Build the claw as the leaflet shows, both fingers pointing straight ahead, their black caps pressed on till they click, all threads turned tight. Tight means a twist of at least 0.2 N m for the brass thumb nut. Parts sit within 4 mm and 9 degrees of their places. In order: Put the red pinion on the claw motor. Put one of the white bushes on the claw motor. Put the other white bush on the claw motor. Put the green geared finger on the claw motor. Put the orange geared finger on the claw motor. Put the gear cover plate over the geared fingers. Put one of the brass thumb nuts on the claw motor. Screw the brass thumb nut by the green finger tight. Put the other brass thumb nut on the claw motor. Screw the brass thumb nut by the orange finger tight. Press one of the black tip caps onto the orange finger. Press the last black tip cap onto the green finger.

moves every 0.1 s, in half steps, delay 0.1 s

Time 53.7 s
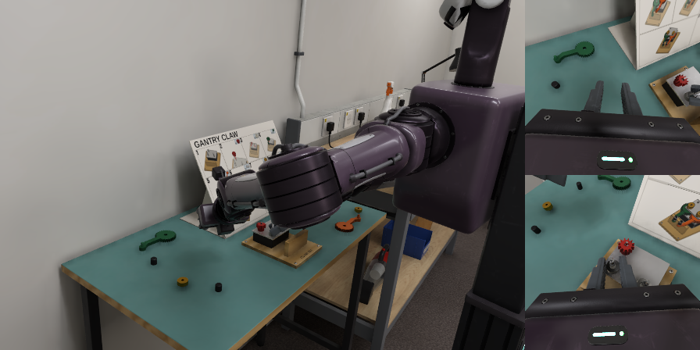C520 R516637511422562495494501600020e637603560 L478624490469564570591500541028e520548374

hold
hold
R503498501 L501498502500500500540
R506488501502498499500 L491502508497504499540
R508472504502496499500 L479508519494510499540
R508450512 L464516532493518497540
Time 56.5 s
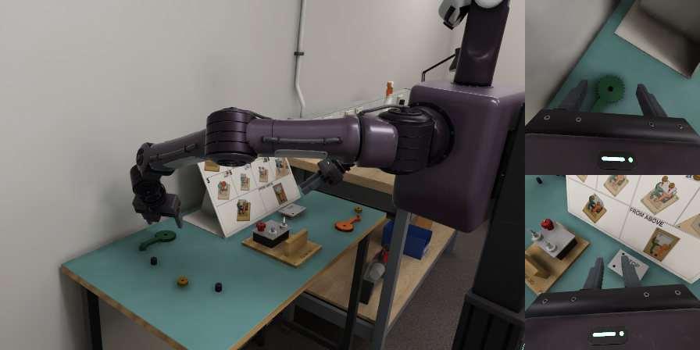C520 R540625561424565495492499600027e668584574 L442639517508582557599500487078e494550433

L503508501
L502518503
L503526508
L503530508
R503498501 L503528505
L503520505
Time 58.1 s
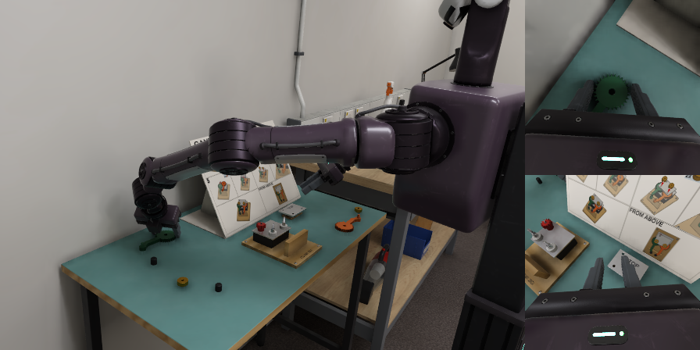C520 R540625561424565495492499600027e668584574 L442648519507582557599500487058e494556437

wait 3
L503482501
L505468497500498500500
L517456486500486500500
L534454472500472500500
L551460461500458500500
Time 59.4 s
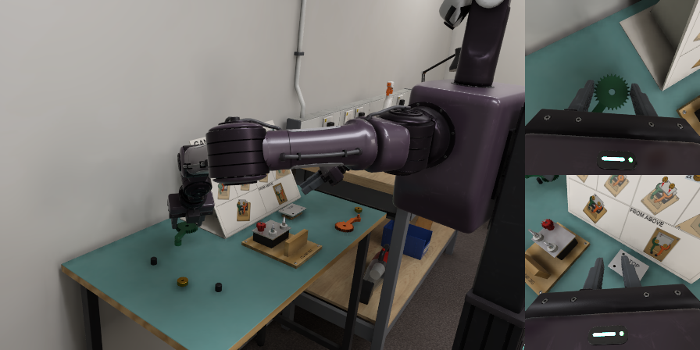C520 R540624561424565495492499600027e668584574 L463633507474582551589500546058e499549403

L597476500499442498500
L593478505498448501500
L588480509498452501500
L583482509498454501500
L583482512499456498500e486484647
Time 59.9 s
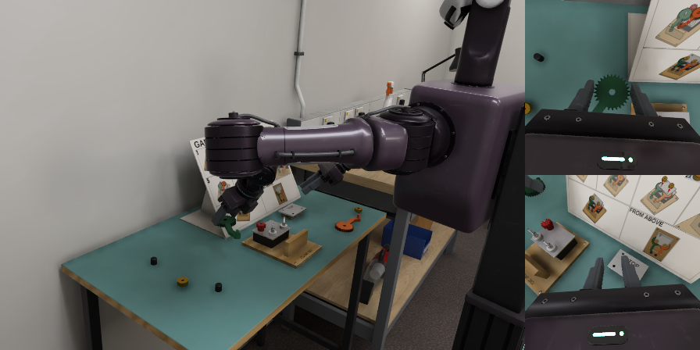C520 R540625561424565495492499600027e668584574 L487627508452582532555499584058e494549422

L579482514499460498500e501436666
L570482508497464499500e527390665
L563484504497464502500e552386656
L564490503497462502500e569412642
L567498503497460499500e582438628
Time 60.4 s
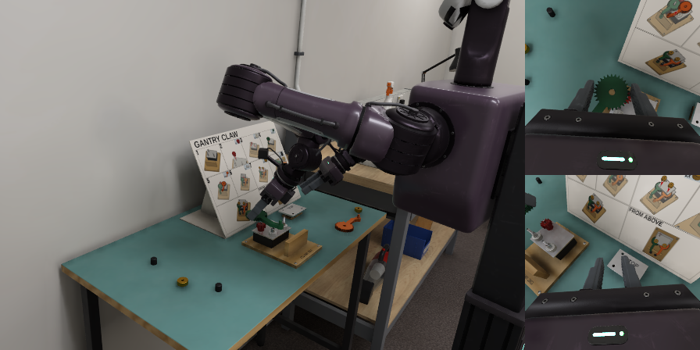C520 R540625561424565495492500600027e668584574 L507623511444582514522499597058e503526462

L549514501497470499500e566466591
L523524499498486501500e543486553
L508520497500496500500e521496524
hold
hold
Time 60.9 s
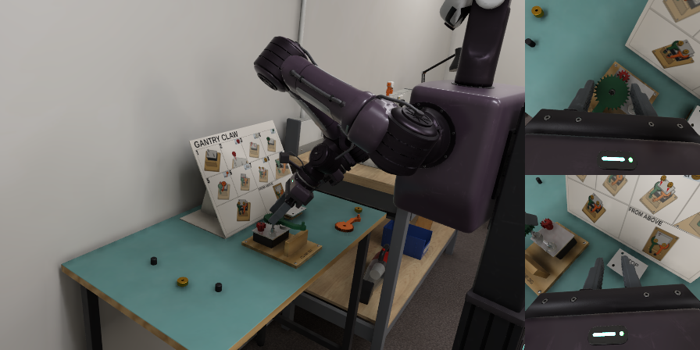C520 R540625561424565494492500600027e668584574 L516627511442582502505500600058e514521476

hold
hold
hold
L499500498
L498500497
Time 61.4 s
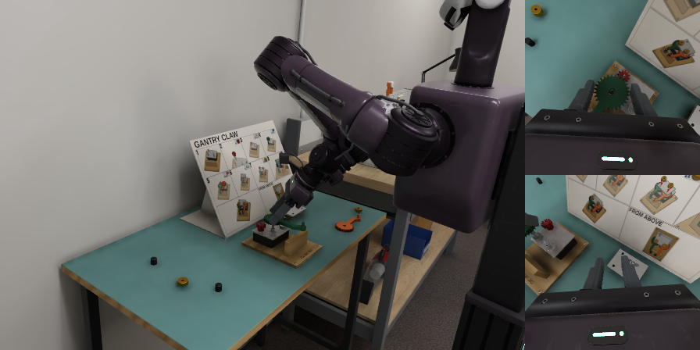C520 R540625561424565495492500600027e668584574 L516627511443582503505500600058e514521476

L498500497
hold
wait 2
L501500497
L501504497e507494507
L501508497e511492509
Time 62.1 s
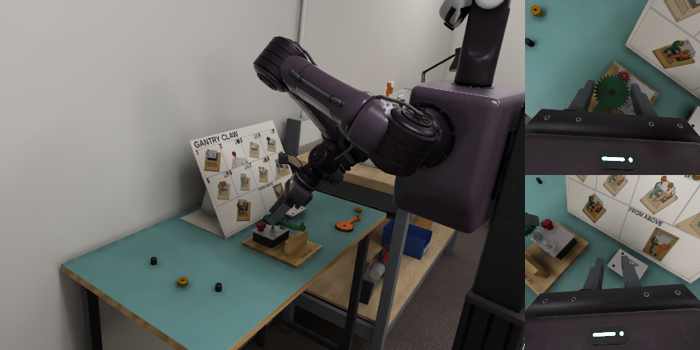C520 R540625561424565495492500600027e668584574 L515627511443582503505500600058e515520477

L501508497e507498507
L501510497e504502507
L501510497e504502507
L501510497e504502507
L501510497
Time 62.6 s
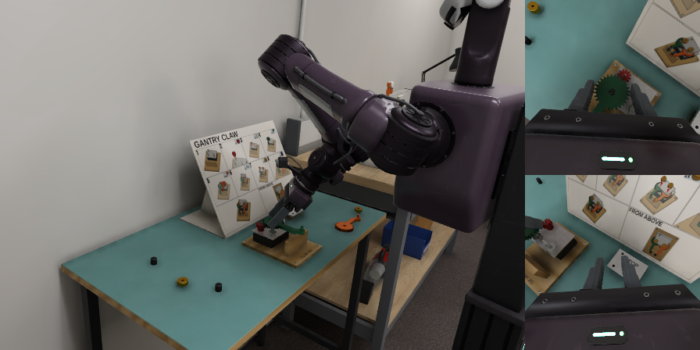C520 R540625561424565494492500600027e668584574 L515630511443582503505500600058e517520479

L501510497
L501510497
L501510497
L501510497
L501510497
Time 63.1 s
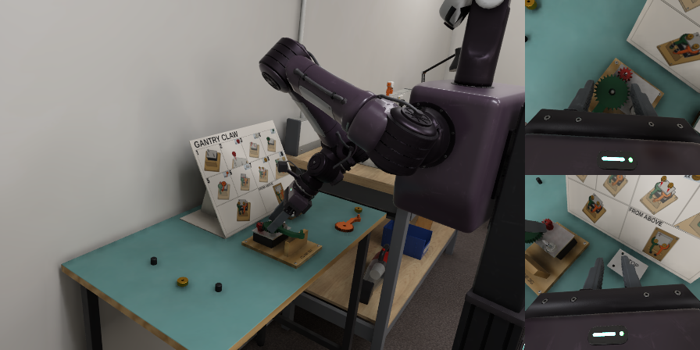C520 R540625561424565495492500600027e668584574 L515633511442582503505500600058e517522480

L501510497
L501508497502498499510
L501502497500498500507
L501502497500500500500
hold
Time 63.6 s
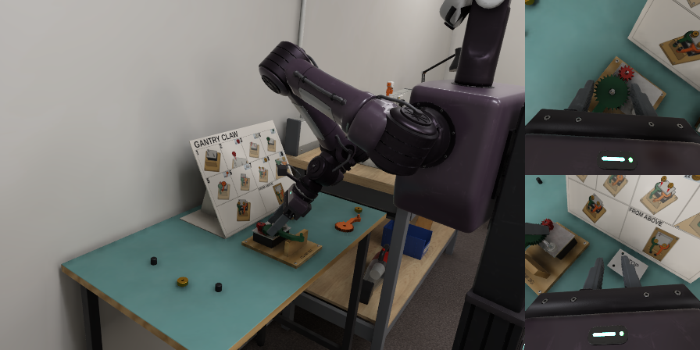C520 R540625561424565495492500600027e668584574 L515635511442582502504500600062e517524481

hold
hold
hold
hold
R512504497500492500505 L501484497
R527508497499482498500 L501466497
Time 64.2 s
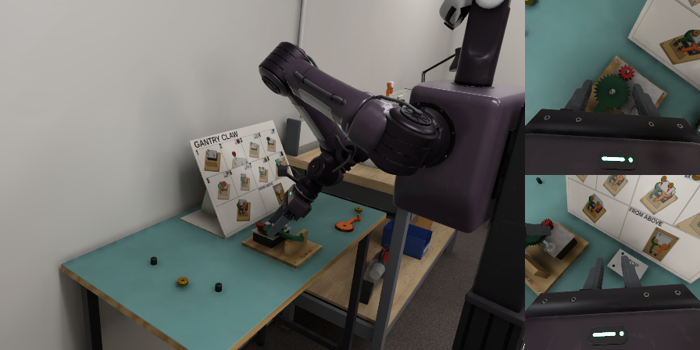C520 R541625561424565494492500600027e669583574 L515635511443582502504500600065e517523480

R544514497501472497500 L498446494e512446482
R560520496501462497500 L489434488501502502500e514430471
R576526495501452497500 L463436470500508507500e494440448
R588530494501444497500 L435446450499512510500e476454425
R590532495502440496500 L418454439501514512500e465466408
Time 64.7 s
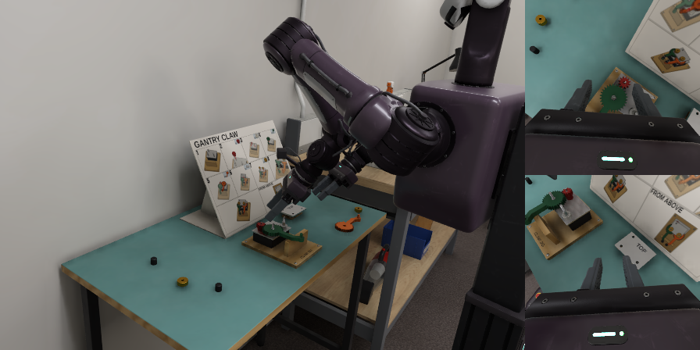C520 R557630560433567469458500591032e678575574 L510620507440580505508500600065e516508468

R590530497502440496500 L414458437502516513500e459478393
R583526497502448496500 L416460436503516515500e460488380
R571522498502456496500 L420462438502516513500e465502365
R549514498501468497500 L430464446503514512500e468522355
R529510497501480497500 L439468452502512511500e470554344
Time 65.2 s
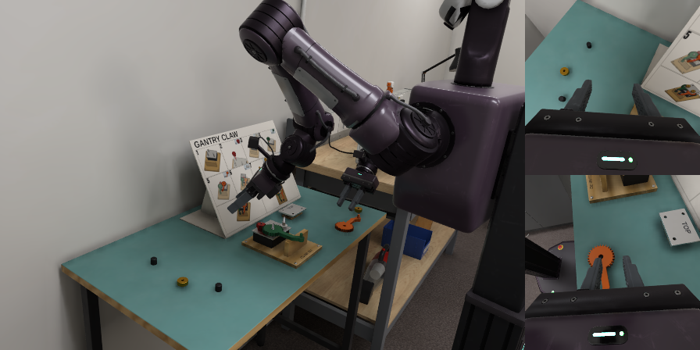C520 R578638560456569443421500561032e678571576 L487609491433572516523500597065e505506432

R519506497502488499500 L443472454502510511500e481582339
R511502498502494499500 L445474458502510511500e498602340
L452476460503510508500e520610351
L462480468503508508500e528606387
L473486477502506506500e529588425
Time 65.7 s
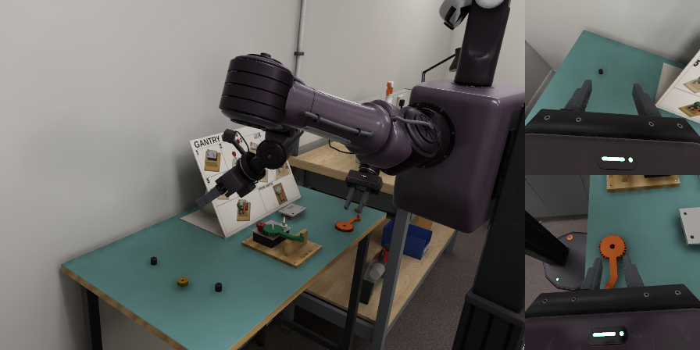C520 R582639560461570440416500555032e677571576 L472602480429566525533499595065e507533391

L486492486e518552462
hold
hold
R502500499
L502498499
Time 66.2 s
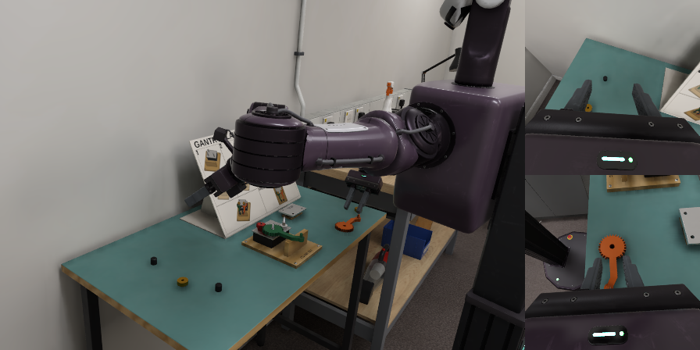C520 R582639560461570440416501555032e677571576 L469600478428565526535500594065e509540386

hold
R501498497
R501500497
R501500497
hold
hold
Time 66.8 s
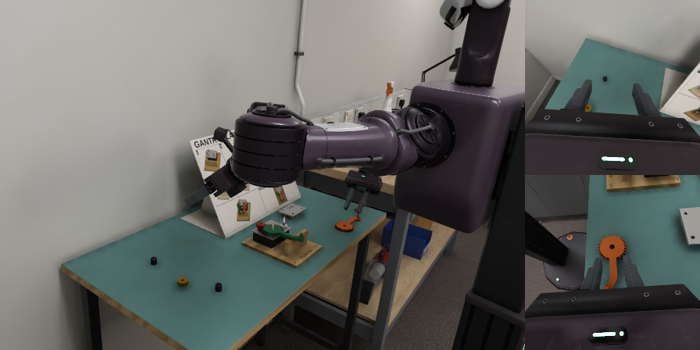C520 R581639560461570440416501555032e677571576 L469600478428565526535500594065e509540386

R499508496
R498518494
R500528493
R500532493
R497530492
R498522494
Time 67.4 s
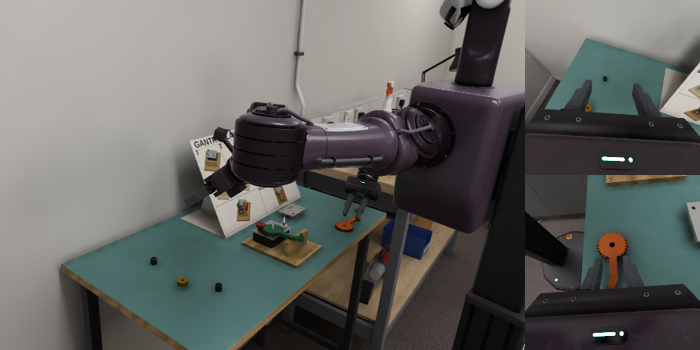C520 R581646558461570440416501555032e675574576 L469600478428565526535500594065e509540386

R499512496
hold
hold
R502498499500500500467
hold
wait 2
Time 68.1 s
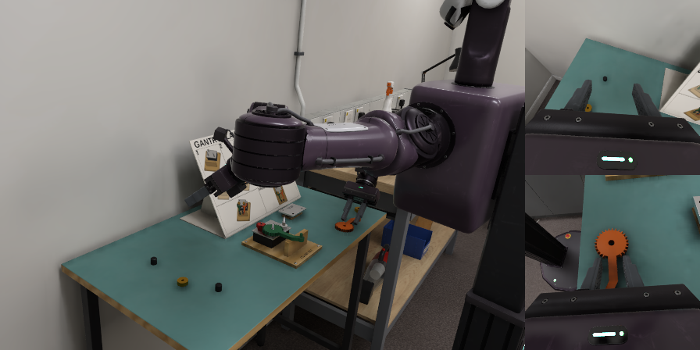C520 R580648558461570440416501555032e674575576 L469600478428564526535500594065e509540386

hold
hold
hold
hold
R502482499
R499466496500504500500
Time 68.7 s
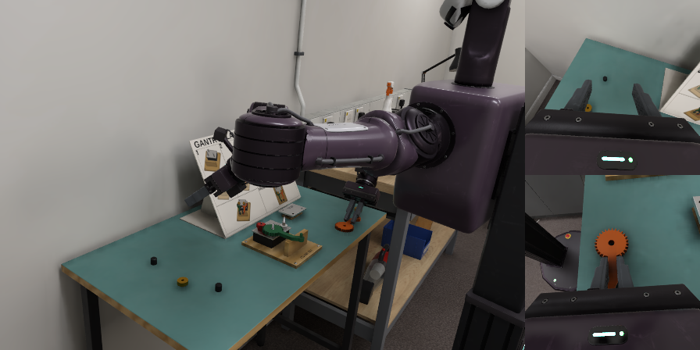C520 R580647558461570440416501555013e675575576 L469600478428565526535500594065e509540386

R491456480500518500500
R480454460499534503500
R472458444501550502500
R465466434500560500500
R460468433498564501500
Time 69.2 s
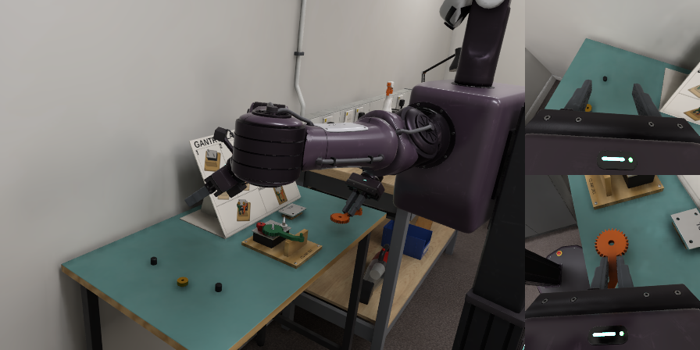C520 R574636546443571458441500581013e686569572 L469600478428564526535500594065e509540386

R454468435499566503500
R444468439501566502500
R437470441500566500500
R428470447498564501500
R420468450501564502500
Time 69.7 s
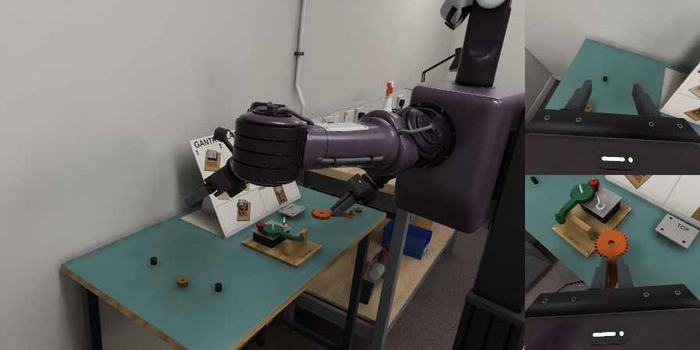C520 R557628530428570498499501600013e676587568 L469600478428565526534500594065e509540386

R415470453500564500500
R415472453500560500500
R422482456502554499500
R435494464502546499500
R461510478503530501500
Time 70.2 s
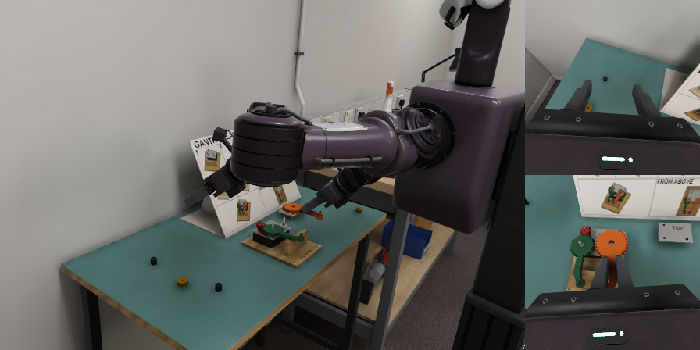C520 R535623519438570535551501586013e634604558 L469601478428565526534500594065e509540386

R486522490501514502500
R499518498
R503506501500500500500
hold
hold
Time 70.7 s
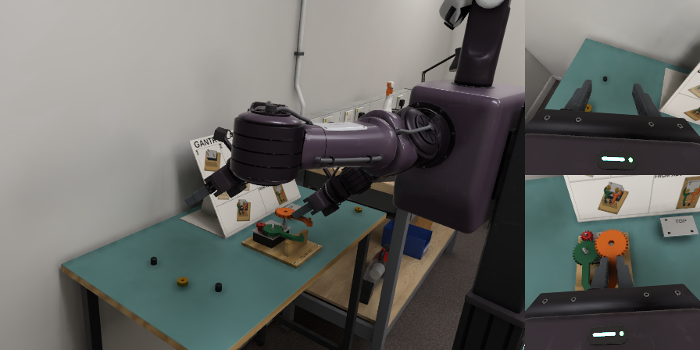C520 R533626518440570540556501583013e628602558 L469600478428564526535500594065e509540386

R502500499
R503502501
R503504501500502500500
R503508501
R502510499
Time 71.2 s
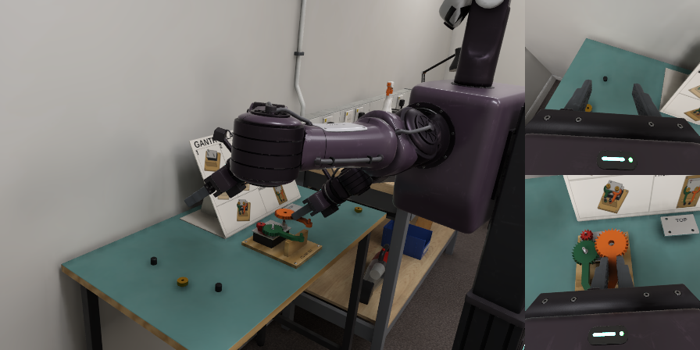C520 R533628517441570540557501582013e627602558 L469600478428565526535500594065e509540386

R500510500
R501508502
R503508501
R504510499
R504510499
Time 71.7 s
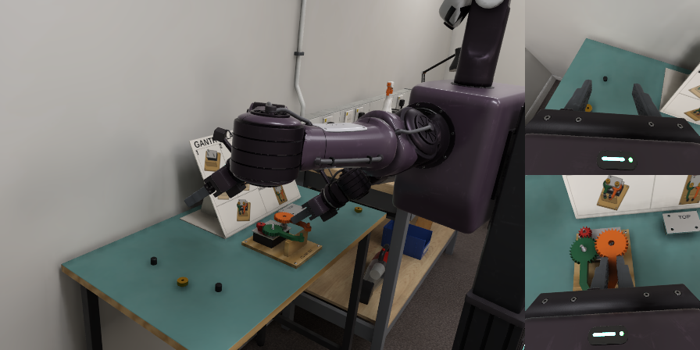C520 R532631517441570540557501582013e627600560 L469601478428565526535500594065e509540386

R503510501
R503510501
R503510501
R503512501
R503514501
